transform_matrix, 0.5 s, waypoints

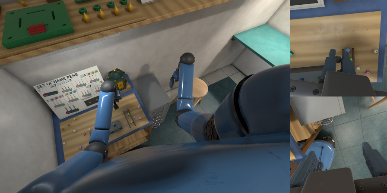R 485 -415 225, 0 0 -100, 0 -100 0, 94. L 546 22 164, 18 -3 -98, -18 -98 0, 15. Base. Camera 93 -24 927, 47 -18 -87, -35 -94 0
right matrix: 1.000 0.000 -0.001 0.485 0.000 -1.000 0.001 -0.415 -0.001 -0.001 -1.000 0.225; gripper: 0.094
left matrix: 0.966 -0.184 0.180 0.546 -0.181 -0.983 -0.034 0.022 0.183 0.000 -0.983 0.164; gripper: 0.015
base: 0.000 0.000 0.000

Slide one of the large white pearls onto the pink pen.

right matrix: 1.000 0.000 0.000 0.485 0.000 -1.000 0.000 -0.415 0.000 0.000 -1.000 0.225
left matrix: 0.961 -0.212 0.176 0.436 -0.209 -0.977 -0.034 0.182 0.179 -0.004 -0.984 0.186; gripper: 0.012
